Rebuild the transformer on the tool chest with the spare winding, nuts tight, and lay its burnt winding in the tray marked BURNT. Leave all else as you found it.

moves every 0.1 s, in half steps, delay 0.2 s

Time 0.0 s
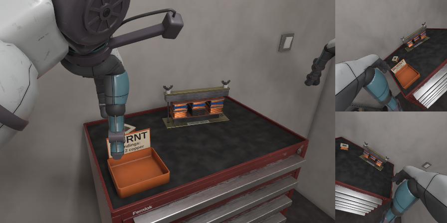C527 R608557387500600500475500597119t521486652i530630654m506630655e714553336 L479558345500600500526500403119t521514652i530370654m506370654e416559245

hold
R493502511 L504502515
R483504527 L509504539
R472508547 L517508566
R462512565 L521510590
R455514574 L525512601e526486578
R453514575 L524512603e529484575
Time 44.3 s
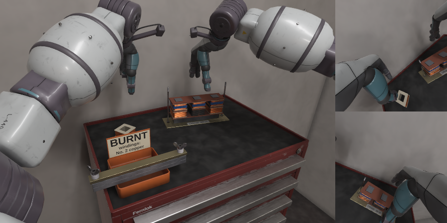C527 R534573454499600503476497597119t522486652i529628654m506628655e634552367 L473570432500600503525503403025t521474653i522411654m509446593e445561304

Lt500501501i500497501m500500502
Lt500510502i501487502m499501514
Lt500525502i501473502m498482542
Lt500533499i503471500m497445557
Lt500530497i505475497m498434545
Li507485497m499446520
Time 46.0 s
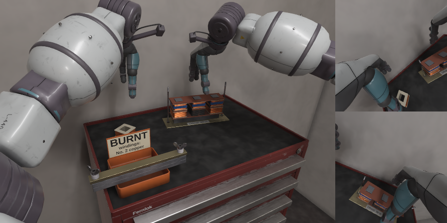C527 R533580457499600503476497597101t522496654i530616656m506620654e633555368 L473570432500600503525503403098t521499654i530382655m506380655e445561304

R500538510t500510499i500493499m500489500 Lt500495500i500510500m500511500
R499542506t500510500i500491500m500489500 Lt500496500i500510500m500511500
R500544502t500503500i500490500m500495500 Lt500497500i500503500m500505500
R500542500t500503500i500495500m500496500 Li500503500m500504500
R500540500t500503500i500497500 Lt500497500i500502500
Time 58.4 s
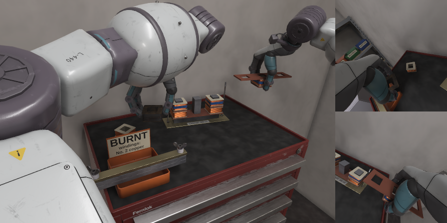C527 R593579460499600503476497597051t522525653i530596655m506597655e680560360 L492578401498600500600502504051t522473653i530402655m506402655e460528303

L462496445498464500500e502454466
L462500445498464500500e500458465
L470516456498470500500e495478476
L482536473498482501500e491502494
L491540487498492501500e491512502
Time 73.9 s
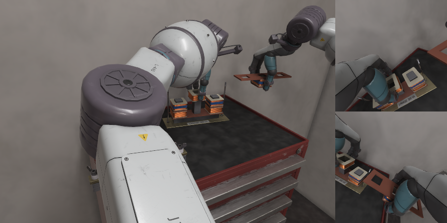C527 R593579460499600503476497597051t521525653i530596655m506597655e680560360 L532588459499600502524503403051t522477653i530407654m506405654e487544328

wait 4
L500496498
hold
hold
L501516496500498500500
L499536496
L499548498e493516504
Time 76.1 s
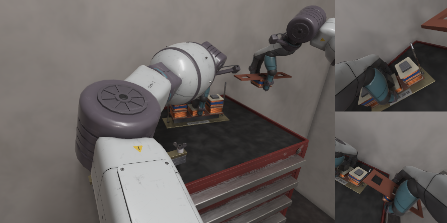C527 R593579460499600503476497597051t521525653i530596655m506597655e680560360 L532603459499600502525503403054t522478653i530404655m506404655e484550329

Lt500501500i500499500m500499500
L500500500t500501500m500499500
Lt500505500i500496500m500495500
Lt500510500i500492500m500492500
Lt499508500i500494500m500494500
Lt499504500m500498500
hold
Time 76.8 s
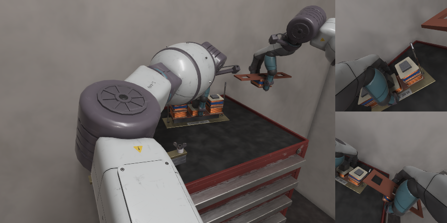C527 R593579460499600503476497597051t521525653i530596655m506597655e680560360 L532603459499600502525503403069t522486654i530397655m506397655e484550329

Lt500499500i500501500
L500486498
L500462498
L500438500
L500426500e517464496
R496484499 L497420497
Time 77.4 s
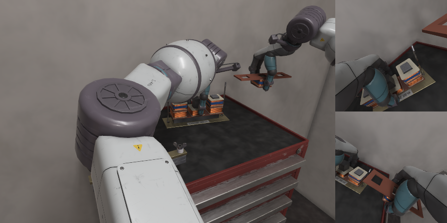C527 R593579460499600503476497597051t521525653i530596655m506597655e680560360 L532598459499600502525503403069t521486653i530398655m506397655e485547329

R490460500 L490418491
R464450497 L467428484
R429460495 L439442471
R401480494500502498500 L419464462e436480458
R389492498 L406480457e424486451
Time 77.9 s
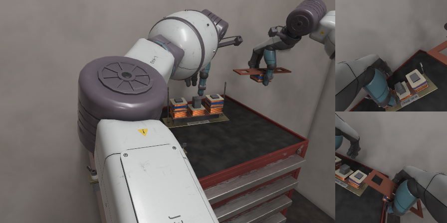C527 R588572460499600503476497597051t521525653i530596655m506597655e673556362 L528577457498600503525503403068t521486653i530398655m506397655e483539325

R387498497 L402488454e422494450
R392500496 L402490454e424500449
R394502495502500499500 L407490453e428504448
R394500497 L407488453e433504447
R398508496 L404490454e437506446
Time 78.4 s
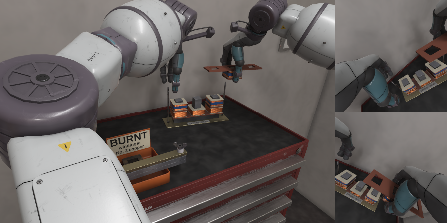C527 R555571459500600502477498597051t521525653i530596655m506597655e648552366 L499572443499600503525503403068t521486653i530398655m506397655e462537310

R410524497 L404490454499500498500e441508447
R431542498502502500500 L415492459e450508451
R455552499 L434492467e462504460
R478556499 L460494478
R494552501 L485494492
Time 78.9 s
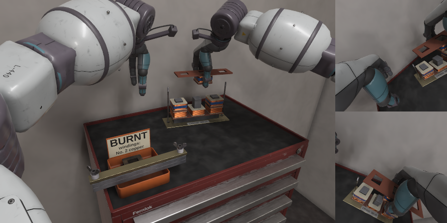C527 R534578459501600503478497598051t522525653i530596655m506597655e631554368 L477570432500600503525503403068t521486653i530398655m506397655e447539297

R500538500
R502518500 L502500500
hold
hold
hold
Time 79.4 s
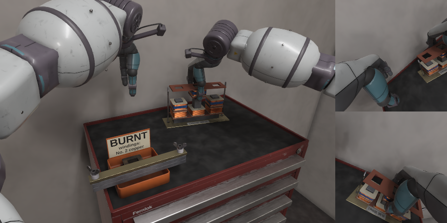C527 R533589459500600503478497598051t522525653i530596655m506597655e632559369 L474570431500600502525502403068t521486653i530398655m506397655e446539296

hold
hold
R502496500
L500500500
L500500500
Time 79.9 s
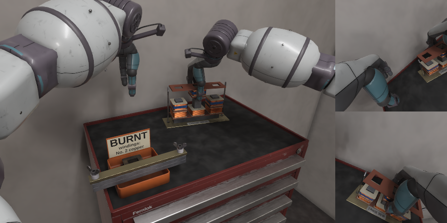C527 R532589459500600503478497598051t522525653i530596655m506597655e632559369 L473570431500600502525502403068t521486653i530398655m506397655e446539296

hold
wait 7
R500500498500498500500
R500500498502496500500
R500502500502496500500
R500502500500496500500
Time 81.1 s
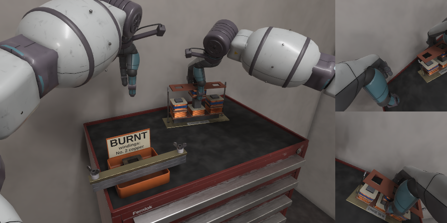C527 R532589459500600503477497597051t522525653i530596655m506597655e632559369 L473570431500600502525502403068t521486653i530398655m506397655e446539296

R499506498
R499508498
R500510498
R502508500
R500508500
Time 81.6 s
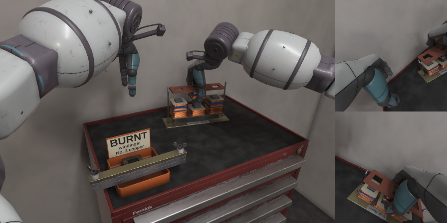C527 R532591459500600504475496597051t522525653i530596655m506597655e633560369 L473570431500600502525502403068t521486653i530398655m506397655e446539296

R500508500t501519496i501489499m500495499
R500510500
R500510500
R500508500
R500508500
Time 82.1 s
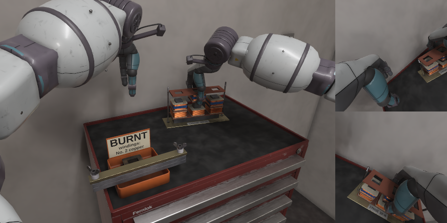C527 R532594459500600504475496597051t522525653i531596655m506597655e634562369 L473570431500600502525502403068t521486653i530398655m506397655e446539296

R500508500
R502510500
R502508500
R500510500
R500510500
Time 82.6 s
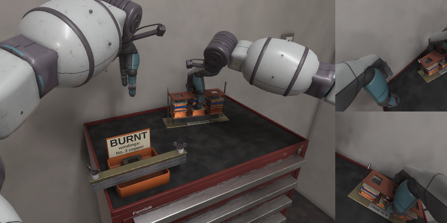C527 R532597459500600504475496597051t522525653i531596655m506597655e634563369 L473570431500600502525502403068t521486653i530398655m506397655e446539296

R500510500
R500508500
R500510500
R500510500
R500508500
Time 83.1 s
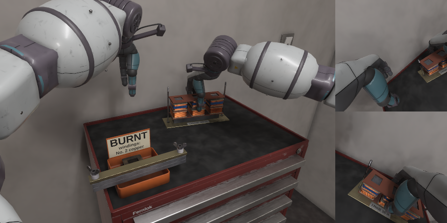C527 R532600459500600504475496597051t522525653i531596655m506597655e635565370 L473570431500600502525502403068t521486653i530398655m506397655e446539296

hold
R500498500
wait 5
R500500500t501512498i499493499m500496500
Rt500503500i500498500m500499500
Rt500499500i500501500m500501500
hold
Rt500499500i500501500m500501500
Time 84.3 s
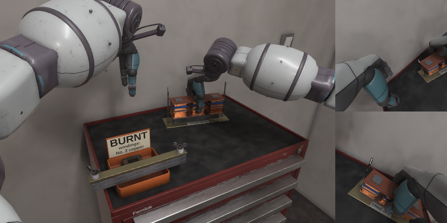C527 R532601459500600504475496597055t522523653i531598655m506599655e635565370 L473570431500600502525502403068t521486653i530398655m506397655e446539296

Ri500501500m500501500
Rt500497500i500504500m500504500
Rt500490500i500507500m500507500
Ri500505500m500505500
Rt500493500i499502500m500502500
Rt500498500i499498500m500499500
Rm500498500
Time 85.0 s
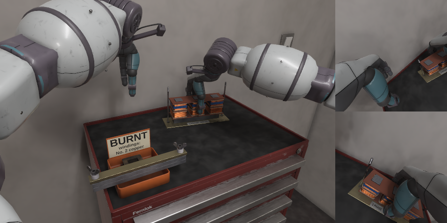C527 R532601459500600504475496597070t521514653i530603655m506604655e635565370 L473570431500600502525502403068t521486653i530398655m506397655e446539296

R500494500
R500476500
R500456500
R500438498
R501426494
R504420484
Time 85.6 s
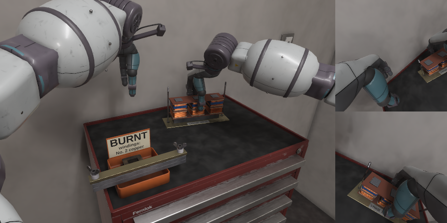C527 R533593459500600504475496597068t521514653i530602655m506603655e634561369 L473570431499600502525502403068t521486653i530398655m506397655e446539296

R508428477
R510440478498502500500
R507458481
R502480490
hold
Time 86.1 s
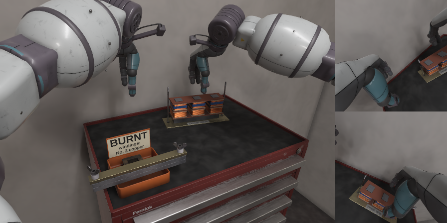C527 R534576454500600503476497597068t521514653i530602655m506603655e634552367 L473570431500600502525502403068t521486653i530398655m506397655e446539296

hold
hold
hold
hold
R498500500
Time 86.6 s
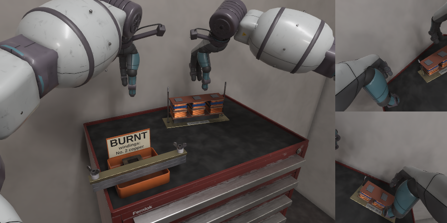C527 R534574453500600503476497597068t521514653i530602655m506603655e634552367 L473570431500600502525502403068t521486653i530398655m506397655e446539296

hold
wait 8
Lt500504500i499495500m500508497
Lt500512501i497486501m500527485
Lt500521500i494478499m501542463
Lt500523498i493479497m502539449
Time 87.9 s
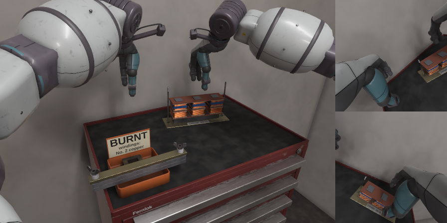C527 R534574454500600503476497597068t521514653i530602655m506603655e634552367 L473570431500600502525502403070t521490654i529392656m506407650e446539296

Li495486497m502522459
Lt500508498
Lm500503491
Lm500500494
hold
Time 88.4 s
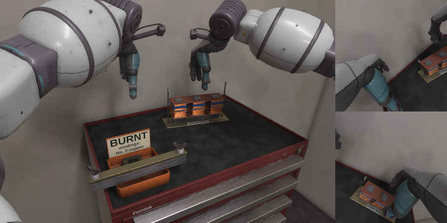C527 R534574454500600503476497597068t521514653i530602655m506603655e634552367 L473570431499600502525502403084t521513652i522370653m508446598e446539296

Rt500496501i499505501m500492497
Rt500488501i497514501m501473485
Rt500479500i494522499m502458463
Rt500477498i493521497m502462448
Ri495514497m502478459
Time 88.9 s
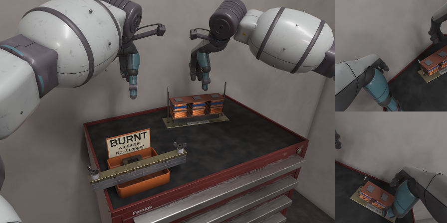C527 R534574454500600503476497597073t521502655i527616656m506575639e634552367 L473570431500600502525502403085t521513652i522370653m508446593e446539296

hold
Rm501497492
Rm500500494
Rm500501495
hold
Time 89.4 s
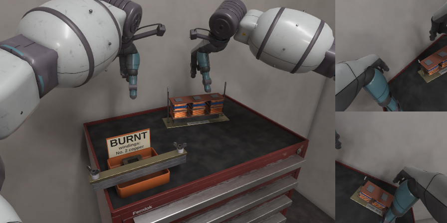C527 R534574454500600503476497597083t521487652i522628653m509553596e634552367 L473570431500600502525502403085t521513652i522370653m508446593e446539296

hold
R497500487499498504500t500506501i499498500 L496502485500498498500t500493502i499502501
R494502472499498506500t500509501i499495501 L491504469501498494500t500490502i499505502
R493502459498496508500t500512501i500492501 L487504454502498492500t500487501i499508502
R490502448498496510500t500511500i500493499 L485504443502496490500t500488500i500510501
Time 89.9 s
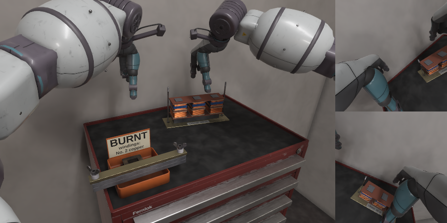C527 R534575452498600502475497597079t521490653i521625654m508554593e637552367 L473570429500600503526502403082t521511653i522371653m508446593e443540293

R489504442496496509500t500511500i500494499 L483506434503494488500t500491499i500510500e453512437
R488506438495494511500t500511500i500496498 L482510430503496488500t500491500i500510500e453512431
R487504435495492513500t500511500i500495499 L481510427503496488500t500490500i500510500
R487504435495494513500t500511500i500493500 L480508429503496488500t500489500i500510500
R487506435493494511500t500511500i500491500 L480508429501496488500t500489500i500511500e458540436
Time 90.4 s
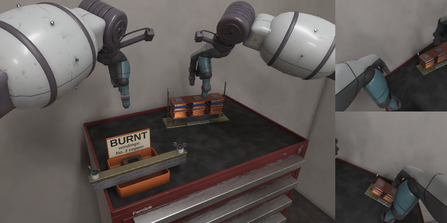C527 R530576437489599500471496596056t522507653i521612655m508554593e646556367 L469572412509599506530503405057t522494653i521387655m508446593e430544275

R487506435493494511500t500510500i500490500 L480510429501494488500t500490500i500511500e460546437
R486504437493494511500t500509500i500489500 L480510429503494488500t500491500i500511500e464538429
R486504437495494513500t500509500i500489500 L481508427503496488500t500491500i501511500e468530426
R487504435495492513500i501489500 L481508427503496486500t500501500i500502500e471530423
R489504436493492511500t500502499i500495499m500500499 L481508427503496486500t500495499i501508499m500500498
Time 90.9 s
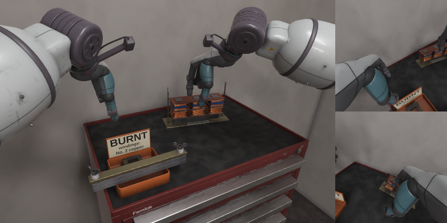C527 R525577417477597495466496594031t521523653i522596655m508554593e654560367 L463574391520597511536504407031t521477653i522405655m508446593e420554256

R487508435493494511500t500497500i500499500m501500500 L480510429501496488500t500501500i500502500m501500500
R485506437493494511500t500500501i500498500m500500501 L480510429503496488500t500497500i500505500m500500501
R486504437493494511500t500503500i500496500m500500499 L482510430503496488500t500501500i499500500m500500501
R488506438493494511500t501511498i502488498m500500496 L482510430503496488500t501492499i501508499m500500498
R488506439493494511500t500502500i500499500m499500500 L482510430503496488500t500499500i500501500m500499500
